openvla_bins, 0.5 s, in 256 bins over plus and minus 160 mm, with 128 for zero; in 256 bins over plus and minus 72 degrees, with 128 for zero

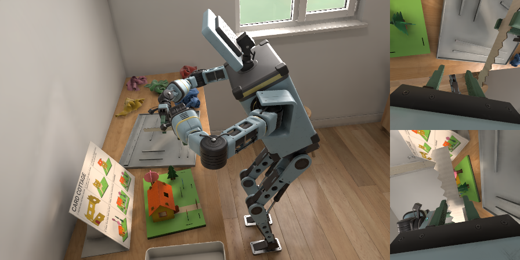R -164 -6 1553, 0 83 -55, 11 55 83, 38. L -47 39 1465, 11 54 83, 1 -84 55, 50. Base. Camera 1036, -10 -82 -57

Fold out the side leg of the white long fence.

128 128 128 128 128 128 1 143 113 158 127 128 128 116 128 128 128
